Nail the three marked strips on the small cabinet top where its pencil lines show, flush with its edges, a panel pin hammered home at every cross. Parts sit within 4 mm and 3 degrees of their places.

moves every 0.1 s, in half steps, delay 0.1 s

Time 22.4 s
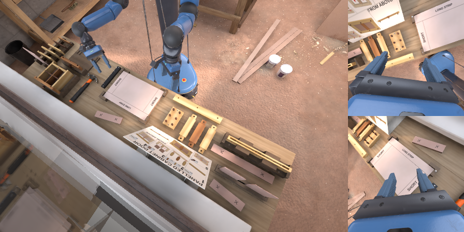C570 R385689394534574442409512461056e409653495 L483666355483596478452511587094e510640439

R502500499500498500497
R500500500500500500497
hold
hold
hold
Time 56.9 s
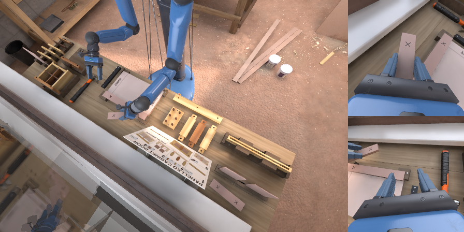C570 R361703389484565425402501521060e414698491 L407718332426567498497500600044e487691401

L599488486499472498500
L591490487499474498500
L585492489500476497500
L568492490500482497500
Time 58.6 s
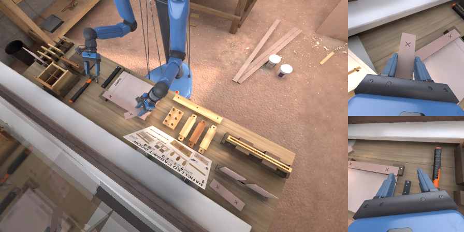C570 R354703400484565425402500521060e407698502 L430715338431569477468500595044e492697426

B479457501
B479456501
B479456501
B479458501
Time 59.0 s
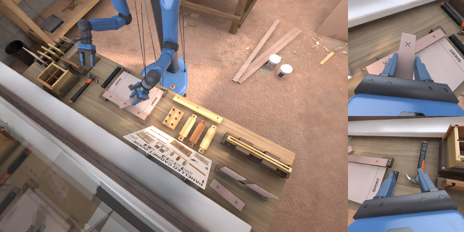C570 R343703418485565425402500520060e395698520 L419715357431569477468500595044e481697444

B480460501
B483465501
R502500499 B486470500
B488476500
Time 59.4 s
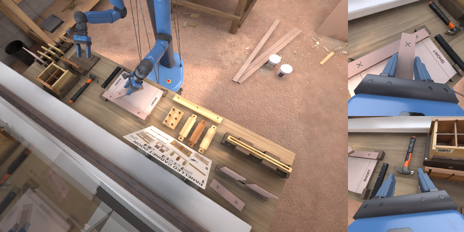C570 R332703435485564425402501520060e385698536 L409714374431569476468501595044e470697461

B492484500
B496491500
hold
hold
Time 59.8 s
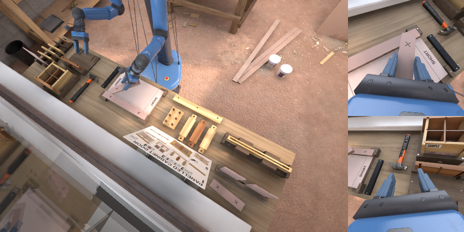C570 R327703442485564425402501520060e380698544 L404714382432569476468501595044e466697469

hold
hold
hold
hold
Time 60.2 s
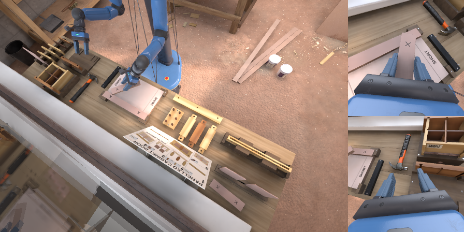C570 R328703441485565425402500520060e380698544 L404715381431569476468500595044e466697468

hold
hold
hold
L518502491500490500500
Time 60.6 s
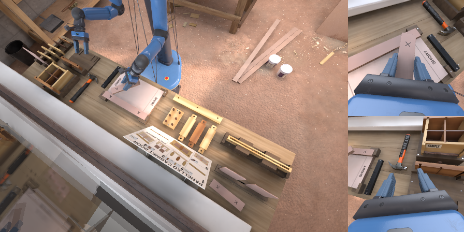C570 R328703442485565425402501520060e380698544 L404715381431569476468500595044e466697469

L539504482498480501500
L559506474497472502500
L571508467497466502500
L576510464500464503500
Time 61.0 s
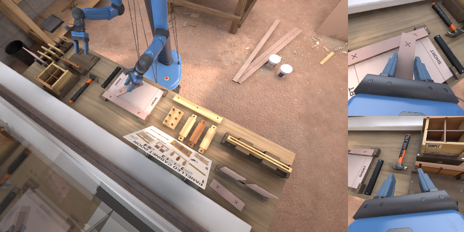C570 R328703442485565425402501520060e380698544 L412716377435568467455501589044e467697472

L578510464500462503500
L578510464497462502500
L577510465497462502500
L575510466498464501500
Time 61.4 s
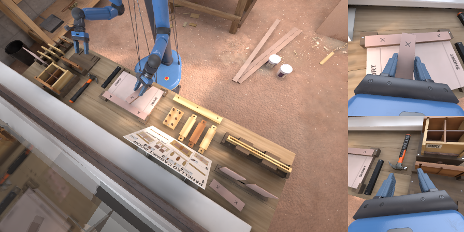C570 R328703442485565425402501520060e380698544 L429718369445566449432500573044e470698476

L571510470498466501500
L551514478498476501500
L529516488498486501500
L512510496
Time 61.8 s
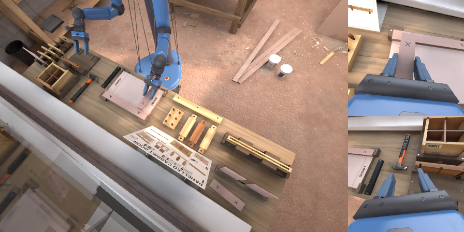C570 R328703442485565425402501520060e380698544 L444721362458565436416500555044e470698478

hold
hold
hold
hold
L509506495
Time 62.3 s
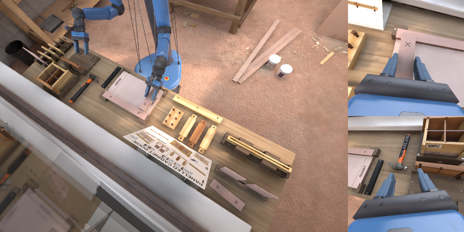C570 R328703442485565425402501520060e380698544 L445722362460564435415500553044e470698479

L517514492
L519514492502498499500
L515512493
L509516495
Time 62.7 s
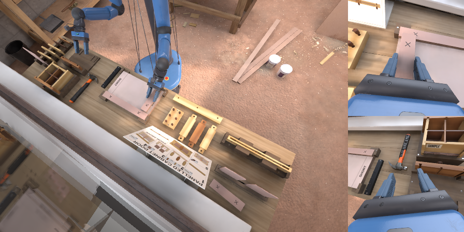C570 R328703442485565425402501520060e380698544 L448725360460565435415500552044e471698478

L503518498
L502514499
L500510497
L502508496
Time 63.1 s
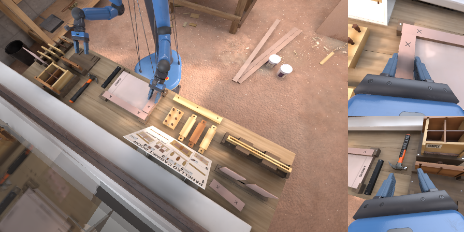C570 R328703442485565425402501520060e380698544 L449728360460565435415500552044e471698477

L502506496500502500516
hold
L500500500
hold
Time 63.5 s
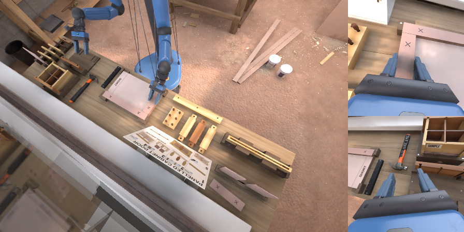C570 R328703442485565425402501520060e380698544 L450730359460565435415500553049e471698476

hold
L500500500
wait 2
R500480500 L501480502500498500500
R500456500500500500503 L504460505
